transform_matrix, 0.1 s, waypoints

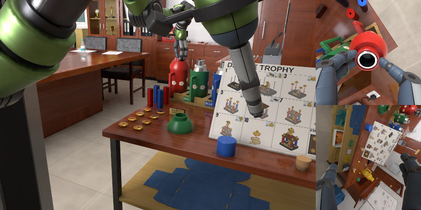R 458 -124 357, 25 76 -60, -28 65 70, 126, tips 0 -75 146, 12 74 147, -12 74 147. L 259 845 229, 2 -3 -100, -51 86 -3, 43, tips 0 29 144, 12 -31 147, -12 -31 146. Base. Camera 420 -489 405, -19 93 -32, 98 21 1
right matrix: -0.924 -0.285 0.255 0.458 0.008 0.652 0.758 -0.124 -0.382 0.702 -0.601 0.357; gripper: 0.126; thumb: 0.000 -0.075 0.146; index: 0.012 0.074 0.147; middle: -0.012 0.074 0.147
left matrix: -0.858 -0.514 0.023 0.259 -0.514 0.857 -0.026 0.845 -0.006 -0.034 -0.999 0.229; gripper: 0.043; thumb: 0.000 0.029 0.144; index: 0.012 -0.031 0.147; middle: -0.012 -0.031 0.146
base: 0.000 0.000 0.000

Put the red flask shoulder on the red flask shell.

right matrix: -0.924 -0.285 0.254 0.458 0.008 0.651 0.759 -0.123 -0.382 0.704 -0.599 0.357
left matrix: -0.987 -0.160 0.019 0.260 -0.160 0.987 -0.026 0.845 -0.014 -0.028 -1.000 0.227; gripper: 0.028; thumb: 0.000 -0.001 0.133; index: 0.012 -0.004 0.138; middle: -0.012 -0.004 0.138
